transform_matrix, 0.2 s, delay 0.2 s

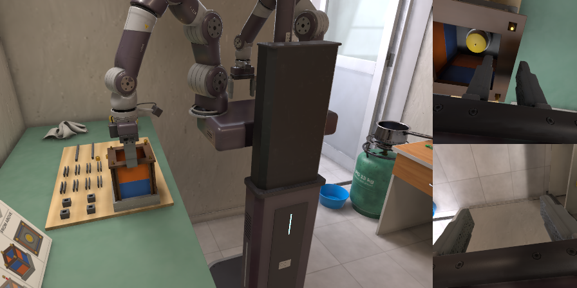R 343 -62 213, 0 0 -100, 0 100 0, 94. L -61 462 170, 0 0 -100, -100 0 0, 35. Base. Camera -858 496 563, 86 -31 -41, -34 -94 1
right matrix: -1.000 0.000 -0.001 0.343 0.000 1.000 -0.002 -0.062 0.001 -0.002 -1.000 0.213; gripper: 0.094
left matrix: -0.002 -1.000 -0.002 -0.061 -1.000 0.002 -0.004 0.462 0.004 0.002 -1.000 0.170; gripper: 0.035
base: 0.000 0.000 0.000

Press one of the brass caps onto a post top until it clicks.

right matrix: -1.000 0.000 -0.001 0.343 0.000 1.000 -0.001 -0.063 0.001 -0.001 -1.000 0.213
left matrix: -0.002 -1.000 -0.001 -0.027 -1.000 0.002 -0.004 0.468 0.004 0.001 -1.000 0.228; gripper: 0.032
